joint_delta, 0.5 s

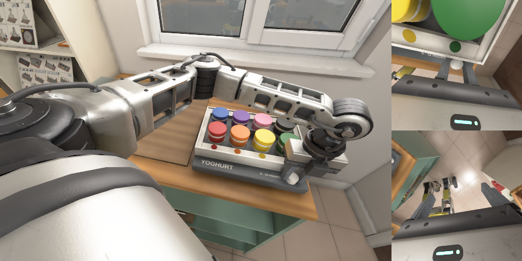R joints 150 70 -120 122 -60 102 -129, 310 -290 285, 0 0 -100, 0 -100 0, 110. L joints 81 17 -91 90 -98 87 106, 436 20 53, -1 0 -100, 53 -85 0, 29. Torso joints 391. Base. Head 46 45. Camera 97 58 446, 49 50 -71, 72 -70 0

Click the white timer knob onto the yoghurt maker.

R498498499496499499498500 L487497491490489487495488 B500500500
